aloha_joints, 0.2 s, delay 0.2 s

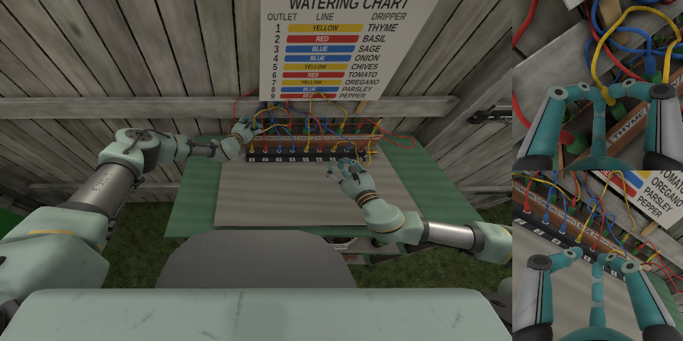R joints 39 72 -84 134 -18 -71 -147, 480 -301 162, 97 10 -22, 10 -99 0, 17, tips 0 -34 147, 8 4 147, -6 4 146. L joints 76 16 -117 70 -20 -47 -123, 749 15 138, 91 -39 -15, -39 -92 3, 7, tips 0 25 130, 5 1 132, -4 1 132. Torso joints 425. Base. Head 0 53. Camera 99 -2 632, 60 0 -80, 0 -100 0
[1.325, 0.276, -2.038, 1.218, -0.356, -0.818, -2.155, 0.05, 0.000, 0.025, 0.130, 0.005, 0.001, 0.132, -0.004, 0.001, 0.132, 0.679, 1.252, -1.460, 2.338, -0.316, -1.237, -2.560, 0.12, 0.000, -0.034, 0.147, 0.008, 0.004, 0.147, -0.006, 0.004, 0.146, 0.425, 0.000, 0.000, 0.000, -0.002, 0.921]

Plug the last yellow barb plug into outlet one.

[1.298, 0.266, -2.034, 1.180, -0.402, -0.814, -2.127, 0.15, 0.000, 0.011, 0.123, -0.020, 0.011, 0.105, 0.019, 0.011, 0.105, 0.680, 1.251, -1.460, 2.337, -0.314, -1.236, -2.562, 0.11, 0.000, -0.034, 0.146, 0.007, 0.004, 0.147, -0.005, 0.003, 0.146, 0.425, 0.000, 0.000, 0.000, 0.000, 0.920]
